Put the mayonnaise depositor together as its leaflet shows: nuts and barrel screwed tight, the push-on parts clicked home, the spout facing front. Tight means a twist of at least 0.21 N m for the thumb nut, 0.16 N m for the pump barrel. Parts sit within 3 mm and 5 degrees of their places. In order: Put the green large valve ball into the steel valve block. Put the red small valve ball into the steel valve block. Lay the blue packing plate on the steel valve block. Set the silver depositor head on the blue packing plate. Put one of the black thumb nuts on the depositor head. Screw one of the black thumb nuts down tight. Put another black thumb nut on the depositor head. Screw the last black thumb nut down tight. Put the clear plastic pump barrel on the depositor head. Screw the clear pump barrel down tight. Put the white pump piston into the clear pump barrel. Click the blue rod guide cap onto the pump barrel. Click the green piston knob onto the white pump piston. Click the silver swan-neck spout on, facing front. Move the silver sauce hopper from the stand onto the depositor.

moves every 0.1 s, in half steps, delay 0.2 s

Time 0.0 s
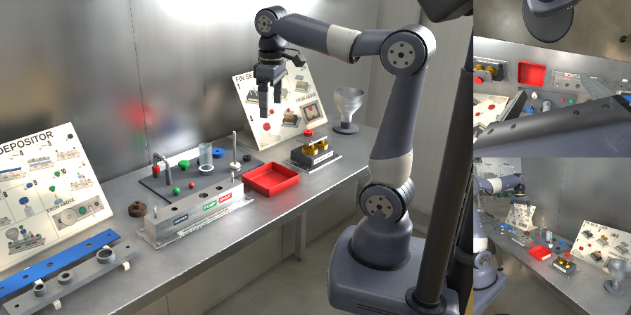C527 R521612534499600500462499408110e589561487

hold
B502503496
B507511487
B514521475
R496500497 B521531463
B527539453
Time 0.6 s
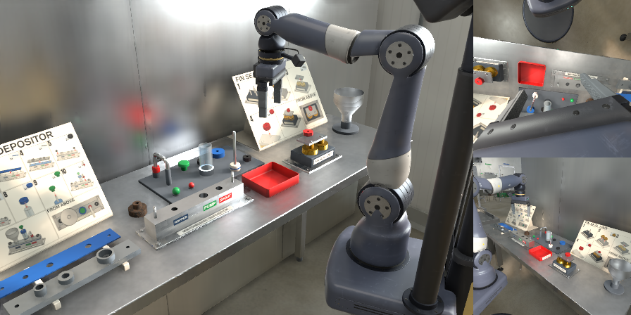C527 R519612535499600500458499409110e585561484

B532545445
B535549440
B537550438
B537551436
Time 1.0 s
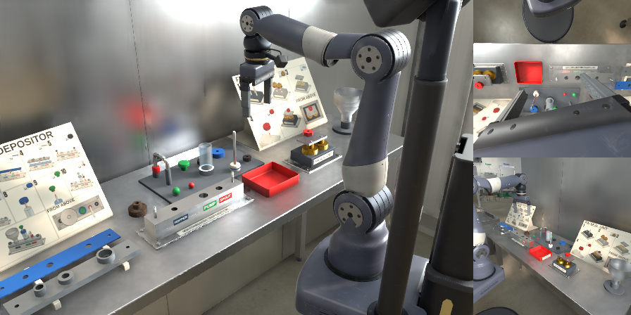C527 R509612535499600500444499417110e566561475

B535548441
B531544446
B525536456
B519528465
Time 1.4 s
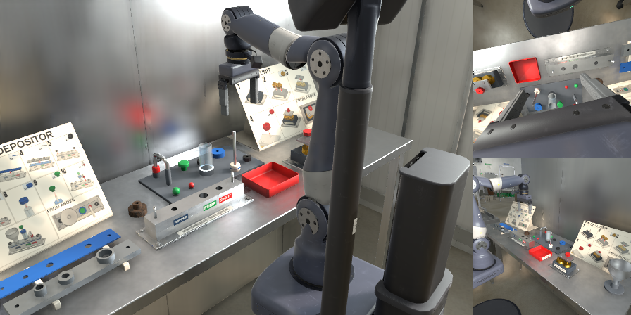C527 R497612539500600500430500428110e543561469

B513519477
B506509490
hold
hold
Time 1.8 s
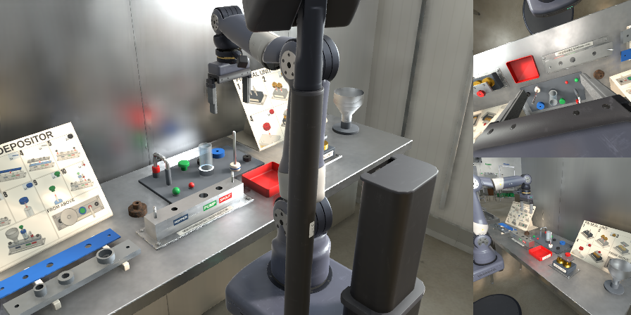C527 R492612541500600500425500434110e533561468

hold
hold
R500500500
hold
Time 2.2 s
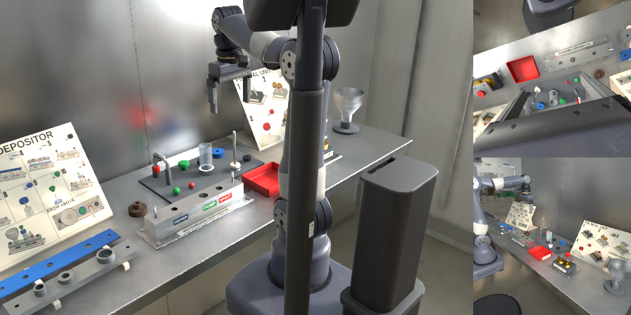C527 R493612541499600500425499434110e534561468

hold
R491512502500486500460
R478528506500468500460
R463552511500442500460
R450570515500420500500
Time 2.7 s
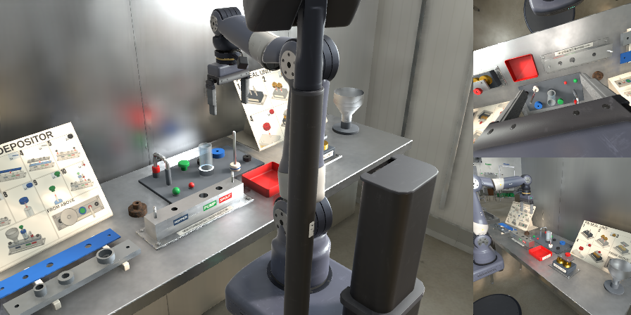C527 R491615541500600500433500425110e533561470

R440582517500410500500
R435586518500404500460
R437584518500402500460
R437586518500402502460
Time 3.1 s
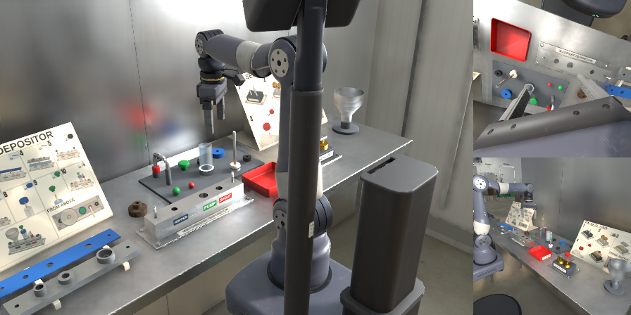C527 R479631545500600500492500400089e527562478

R437586518500402502464
R437586518500402500500
R436586516500402500500
R436586516500404502500
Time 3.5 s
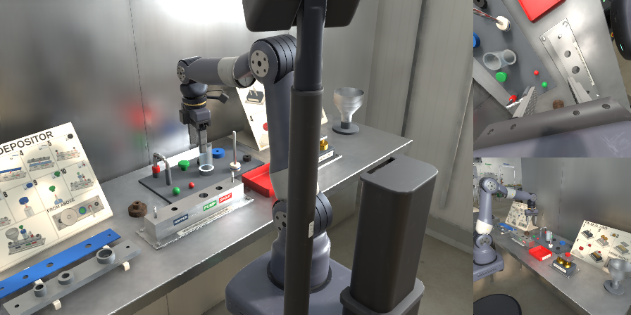C527 R465650549501600499561499421053e516565489

R442584517500408502500
R448580516502418502500
R466558510502444502500
R481540504500466502500
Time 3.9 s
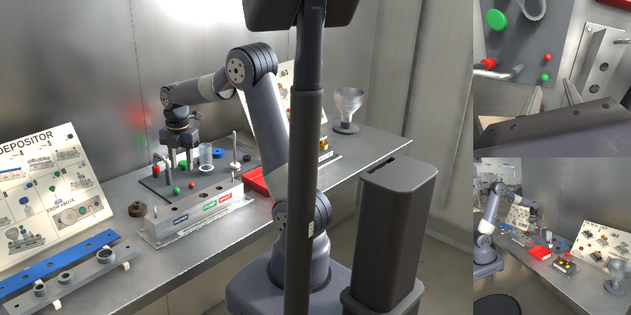C527 R452668553501600500597499477044e503572499

R493518503500484502500
hold
hold
hold
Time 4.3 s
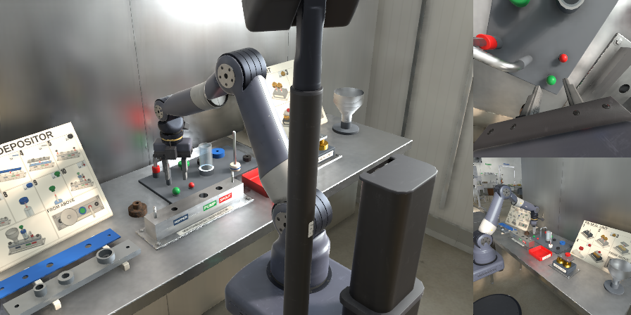C527 R449674553500600499600500493044e500574502

hold
hold
hold
R502498498
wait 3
R500502498
R499510496
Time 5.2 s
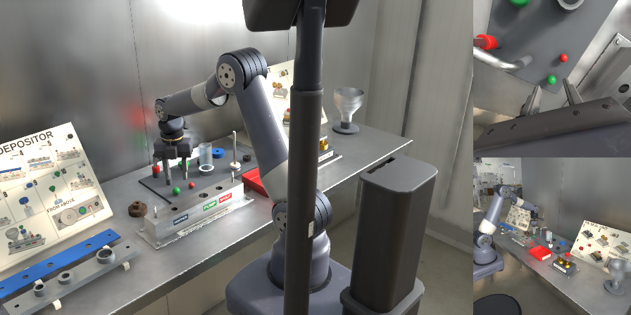C527 R449674553500600500600500493044e501574501

R497522495
R497530495
R496536497
R500536498
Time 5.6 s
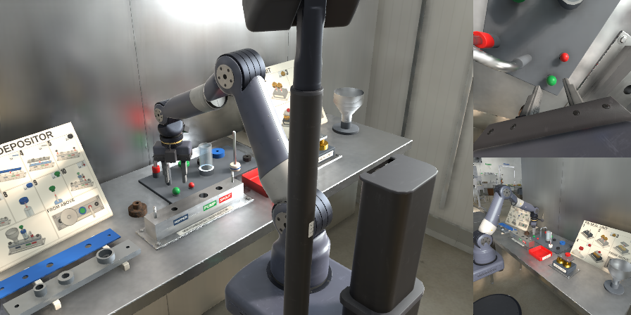C527 R449678552500600499600500493044e499575502

R502528498
R502518500
R502508500
hold
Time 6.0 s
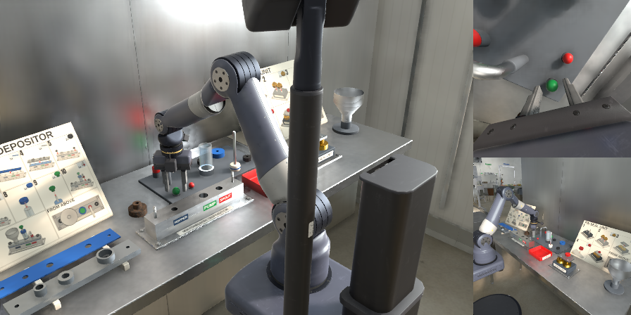C527 R448685552500600499600500493044e497577504

hold
R502498500502500500470
hold
R500498498
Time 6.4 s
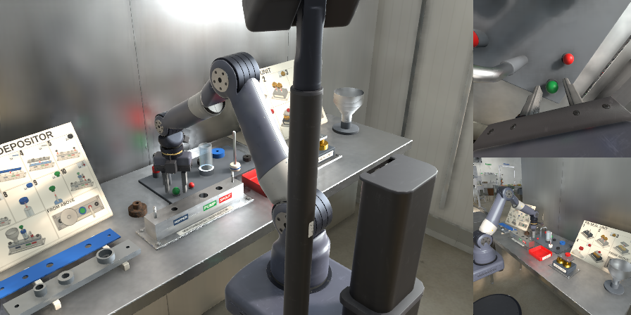C527 R448685552500600500600500493041e497577504

hold
hold
hold
hold
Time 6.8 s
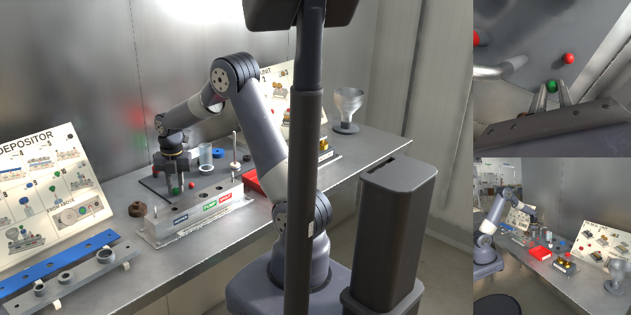C527 R448685552500600500600500493023e497577504

hold
R502484498500502500500
R505470497500508500500
R510456492500524500500
R517452485500542500500
R525454476500564500500
R532464472500582500500
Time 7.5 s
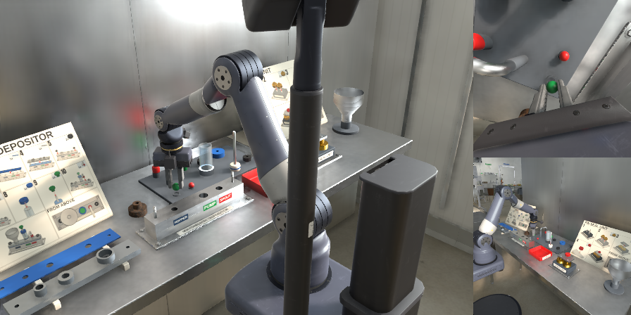C527 R449678551500600500598500480023e500574500

R535470468500590500500
R535474466500592500500
R533478466498594500500
R533480468498592500500
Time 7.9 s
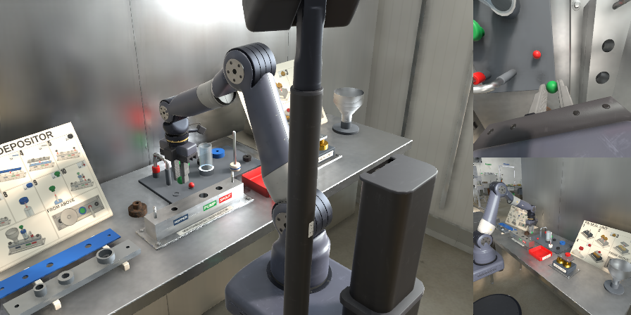C527 R456671545500600501569500427023e508568493

R532484470500590500500
R533488468500592500500
R533494468500592500500
R532498470500590500500
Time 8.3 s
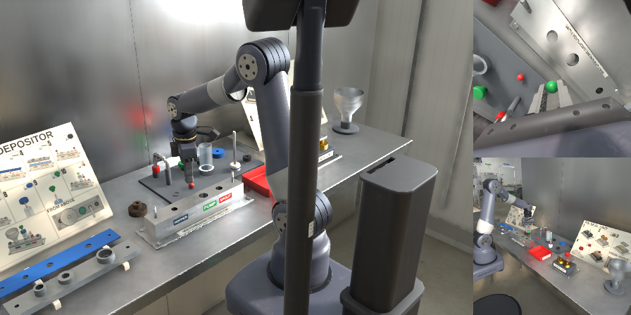C527 R463667538500600500506500400023e515565487

R532498470500590500500
R530498473500580500500
R522500480500560500500
R515500487500540500500
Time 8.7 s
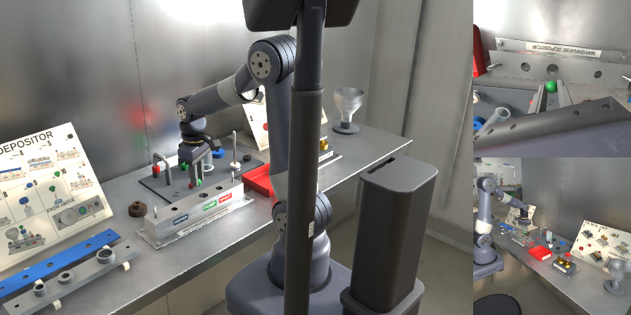C527 R469667531500600500443500418023e520563481

R507500493500520500500
hold
hold
R500498500
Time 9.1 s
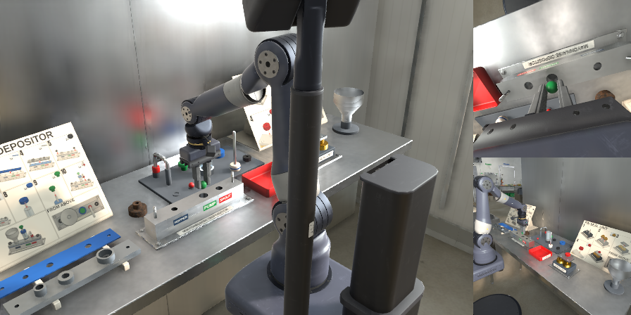C527 R472667528500600500424500435023e522562479

hold
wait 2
R502506500
R502512500
R502516500
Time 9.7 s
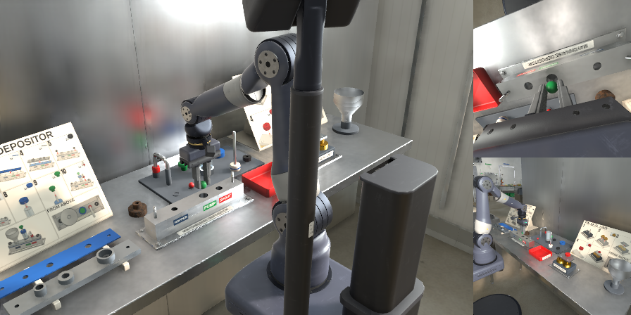C527 R472667528500600500424500435023e522562480

R502518500
R502518500
R502518500
R502516500
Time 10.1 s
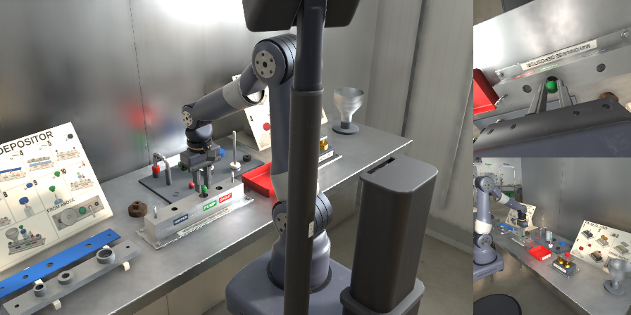C527 R472671528500600500424500435023e520563481

R502512498
R500508500
R500506500
hold
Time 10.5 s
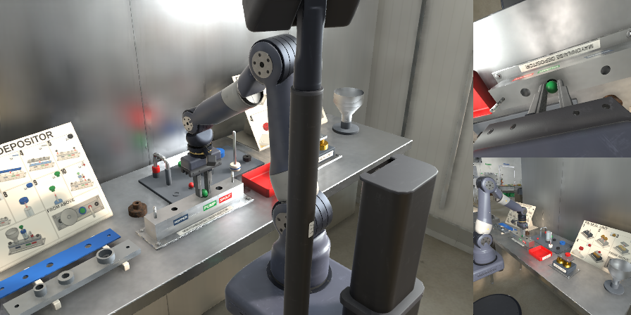C527 R472674528500600500424500435023e519563482

hold
hold
R502500500500500500511
hold
hold
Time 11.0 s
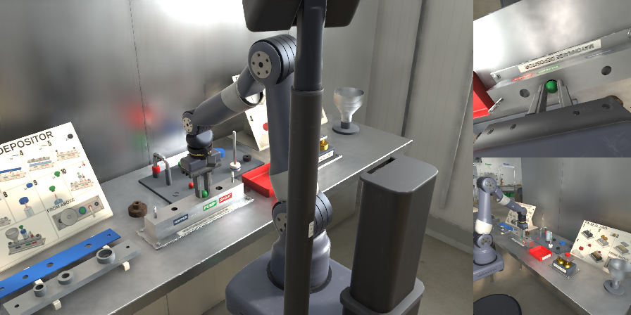C527 R472674528500600500424500435025e518563483

hold
hold
hold
hold
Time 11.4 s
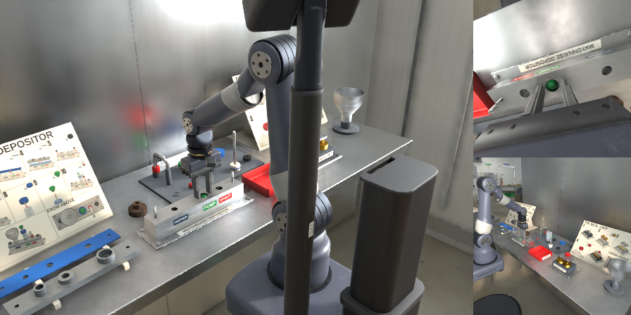C527 R472675528500600500424500435034e518563483

hold
R500488500
R499476506
R494472521
R486478540500500500504
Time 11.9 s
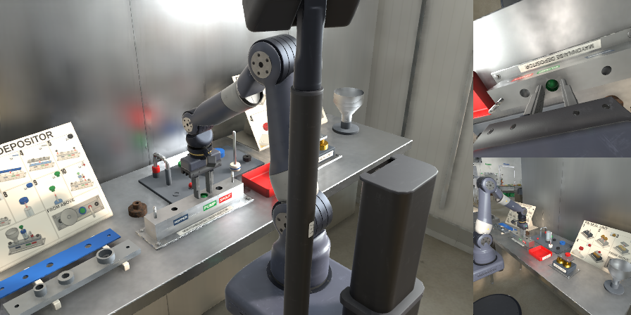C527 R472673528500600500424500435034e519563482

R476494561
R471510576
R469524584
R467530585
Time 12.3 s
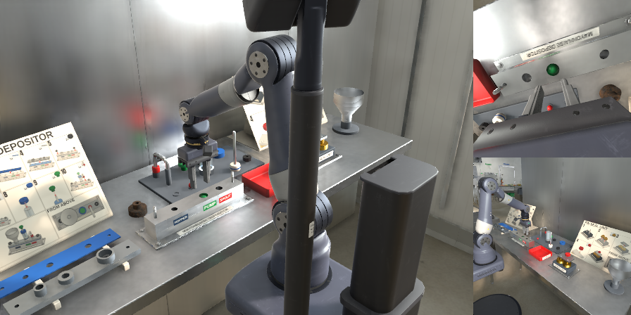C527 R468670539500600500424500435038e514566490

R470530580
R474528568
R482524549
R490516529
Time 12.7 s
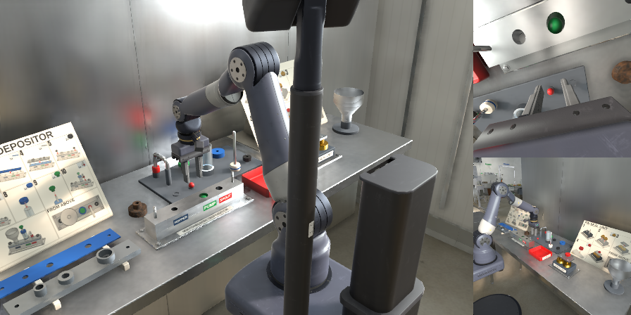C527 R461676556500600499424500435038e505573504

R496506511
hold
hold
hold
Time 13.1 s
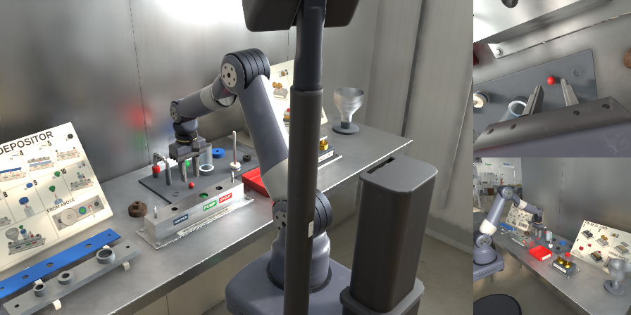C527 R459679562500600500424500435038e503576507

hold
R504506501
R504514499
R505522497
R505526497
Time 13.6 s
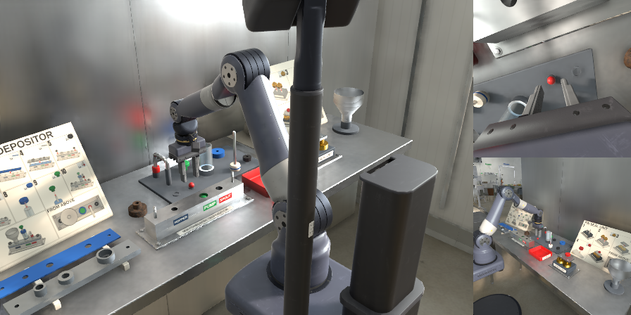C527 R459680562500600500424500435038e502576507

R504524499
R502516500
R502506500
hold
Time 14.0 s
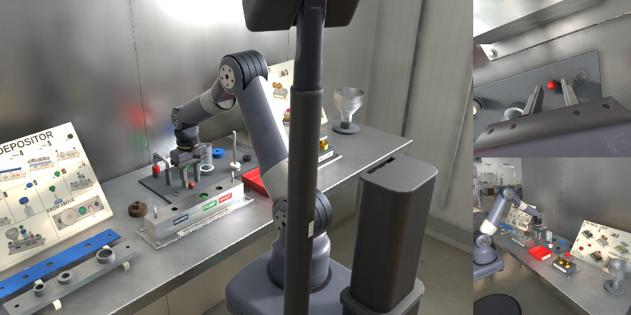C527 R460685562500600500424500435038e501578509

hold
R500498498500500500471
hold
hold
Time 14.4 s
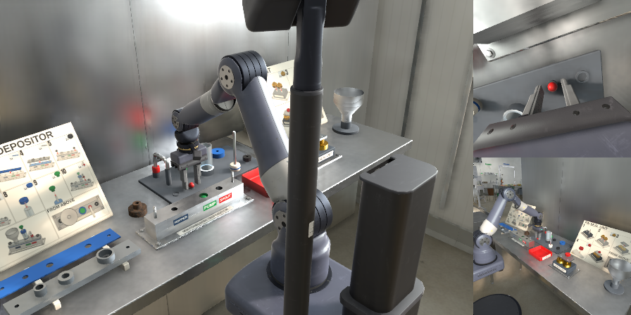C527 R460686562500600500424500435035e501578509

R502500500
hold
hold
hold
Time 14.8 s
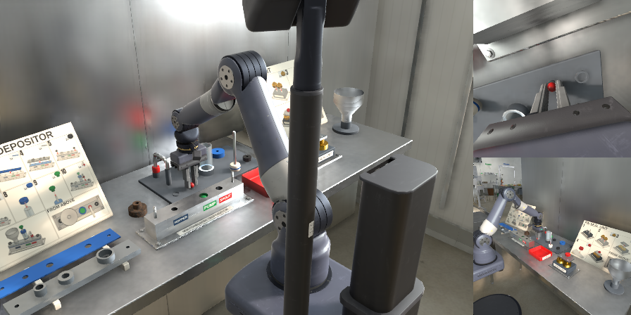C527 R460686562500600500424500435017e501578509

hold
R502488498
R505474497
R513458488
R525448476
R542448461
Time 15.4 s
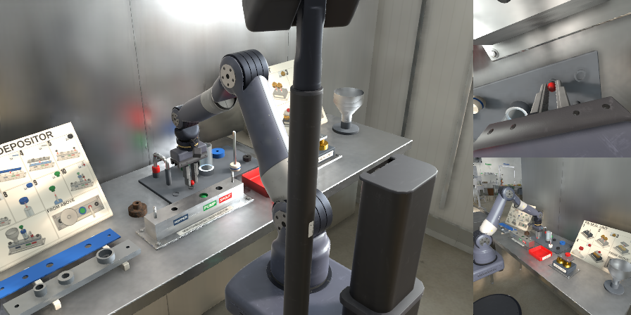C527 R461681561500600500424500435017e503575506

R555452448
R563460439
R565470437498498500500
R561484441
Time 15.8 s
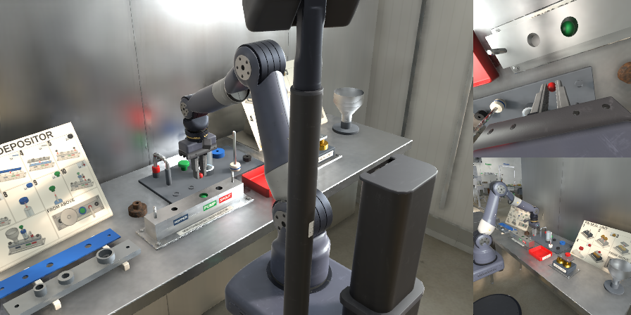C527 R471671550500600500424500435017e514567494

R553494449
R538502463500500500500
R522504480
R510504490
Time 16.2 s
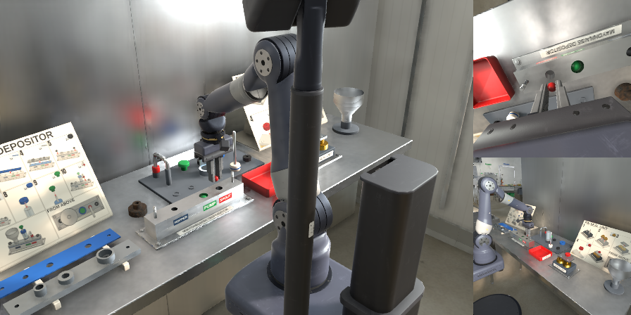C527 R482669539499600500425500434017e522563484

hold
hold
hold
hold
hold
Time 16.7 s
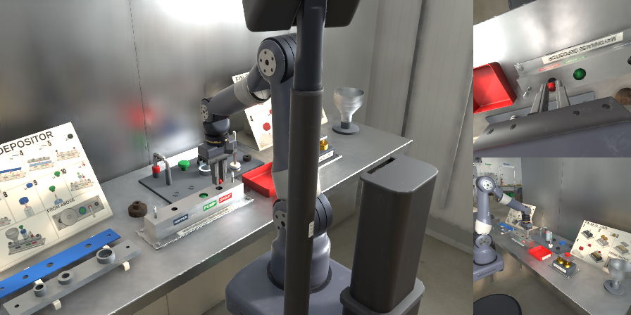C527 R483670538500600500425500434017e523563483

hold
R500502500
R500506500
R500512500
R500514500
R502514500
R502512500
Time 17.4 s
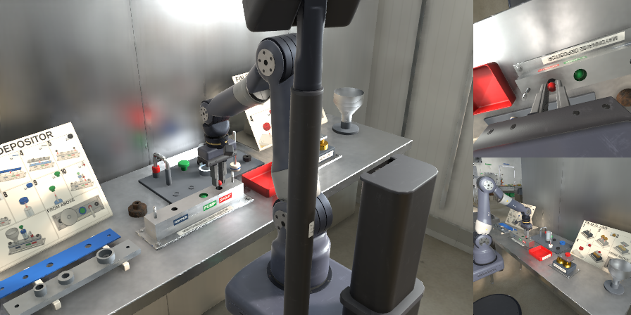C527 R483672538500600500425500434017e522563484

R500510500
R500506500
hold
hold
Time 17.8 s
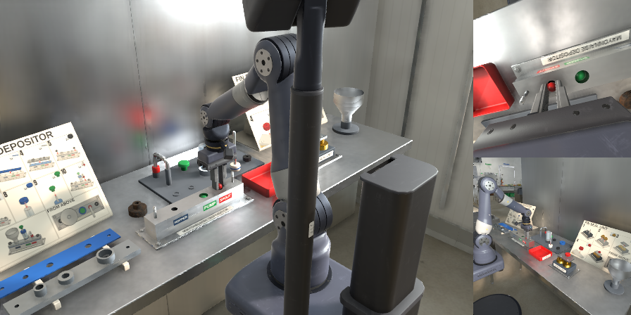C527 R483674538500600500425500434017e521563485

R502500500500500500511
hold
hold
hold
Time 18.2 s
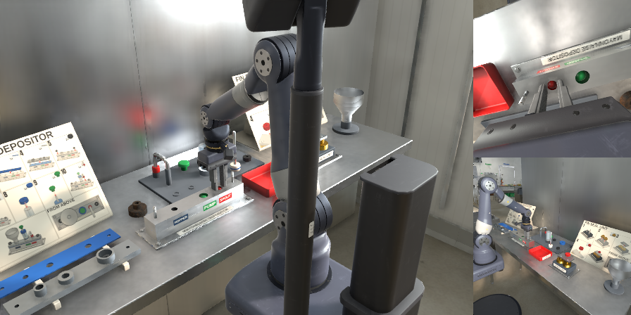C527 R483675538500600500425500434028e521563485

hold
hold
hold
hold
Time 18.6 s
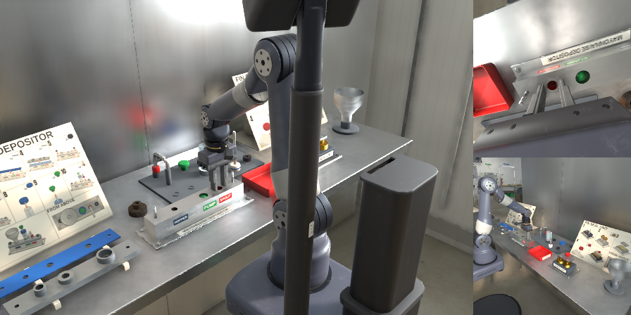C527 R483675538500600500425500434028e521563485

R500484498
R500466498
R493446495500504500500
R480438486500508500540
R461452472500518500540
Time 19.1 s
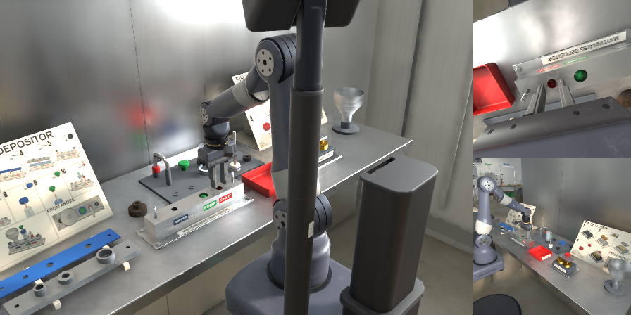C527 R483670538500600500424500434028e524562482

R441472458500526500540
R425488447500532500539
R420498442500536500500
R416500441500538502500
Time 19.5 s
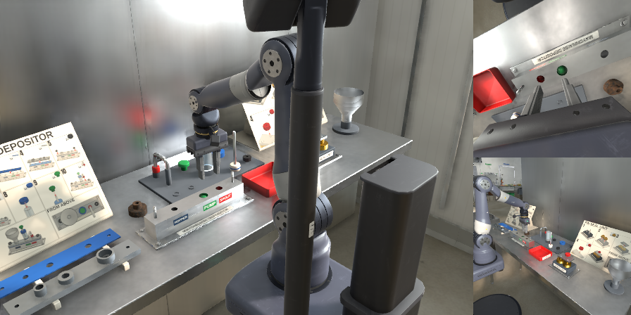C527 R473661531500600500415500447050e523562478

R416500441500536502500
R418500441500536502500
R416502441500538502500
R416502441500538502500
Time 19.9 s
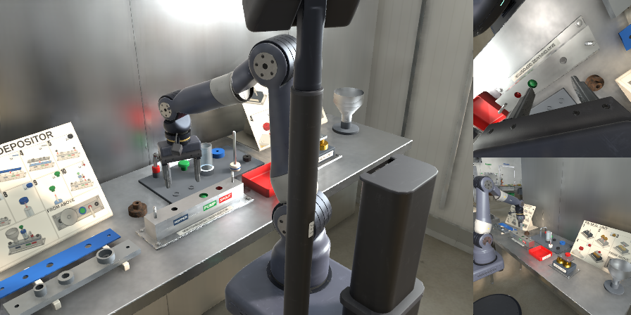C527 R454661518500600501404500472076e516563478

R418502441500536502500
R416502441500536502500
R418504441500536502500
R418508441500536502500
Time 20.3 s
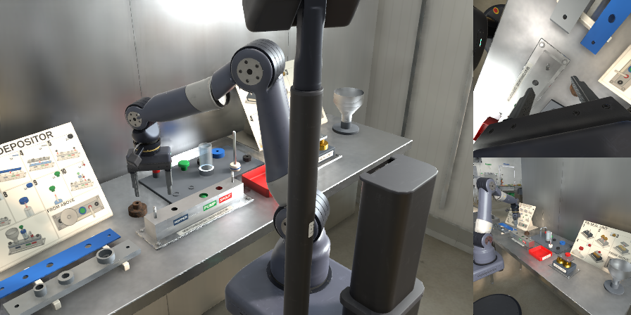C527 R436661506500600501400500500076e504566478

R418514441500538502500
R420520442498538502500
R418522441498536502500
R419524443500536502500
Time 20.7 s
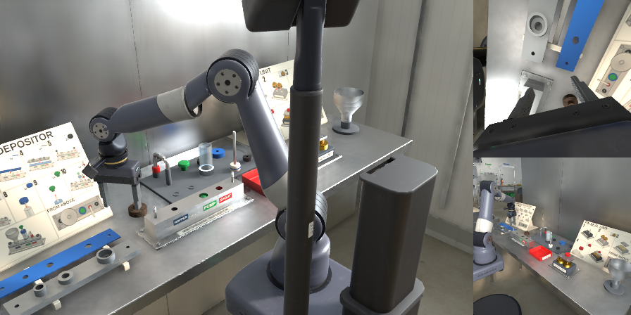C527 R417663493500600501404500528076e490572476

R420524442500538502500
R418524441500538502500
R422526442500536502500
R432534450500530502500
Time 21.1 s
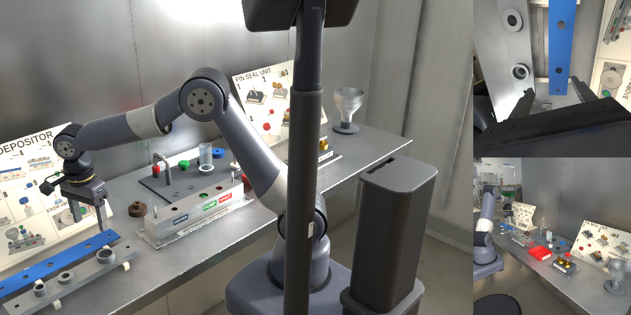C527 R399668480500600500415500553076e475583472

R446540461500524502500
R466538477500516502500
R486530489500508502500
R496516497
